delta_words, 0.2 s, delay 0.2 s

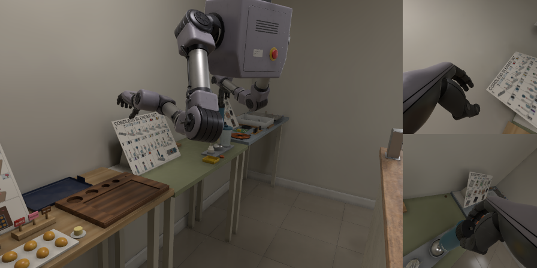R 141 296 1891, -1 100 0, 1 0 100, 39, tips 14 19 124, 23 73 125, 5 73 125, -12 42 57, -28 40 51. L -290 248 1254, -42 74 52, 31 66 -69, 40, tips 15 -19 124, 23 -74 125, 5 -75 125, -13 -75 122, -34 -75 109. Base. Camera 1393, 1 26 97, 100 -6 0

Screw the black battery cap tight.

R right 1 down 7 near 1 cw 40 close 15t505541484i498478494m500480492r500501499l500501500 L near 1 tipaway 0 close 1t500500500i500500500m500501500r500500500l500500500 B500500500
